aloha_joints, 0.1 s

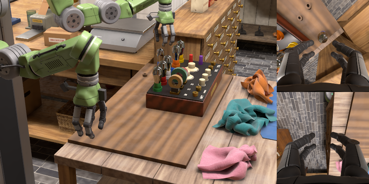R joints 10 -23 96 42 114 155 14, 472 -268 169, 0 0 -100, 0 100 0, 40, tips 18 -28 146, 18 28 146, -18 28 146, -18 -28 146. L joints 53 21 59 29 54 -140 -44, 402 622 151, -1 0 -100, -70 71 0, 48, tips 19 32 146, 18 -32 146, -18 -32 147, -18 32 147. Torso joints 755. Base. Camera 1019 -1263 821, -33 84 -43, 93 37 0
[0.921, 0.359, 1.032, 0.510, 0.938, -2.444, -0.772, 0.38, 0.019, 0.032, 0.146, 0.018, -0.032, 0.146, -0.018, -0.032, 0.147, -0.018, 0.032, 0.147, 0.183, -0.401, 1.683, 0.731, 1.994, 2.699, 0.240, 0.32, 0.018, -0.028, 0.146, 0.018, 0.028, 0.146, -0.018, 0.028, 0.146, -0.018, -0.028, 0.146, 0.755, 0.000, 0.000, 0.000]

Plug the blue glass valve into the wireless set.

[0.922, 0.347, 1.011, 0.531, 0.916, -2.417, -0.793, 0.38, 0.019, 0.032, 0.146, 0.018, -0.032, 0.146, -0.018, -0.032, 0.147, -0.018, 0.033, 0.147, 0.183, -0.403, 1.684, 0.732, 1.993, 2.700, 0.240, 0.32, 0.018, -0.028, 0.146, 0.018, 0.028, 0.147, -0.018, 0.028, 0.147, -0.018, -0.028, 0.147, 0.755, 0.000, 0.000, 0.000]
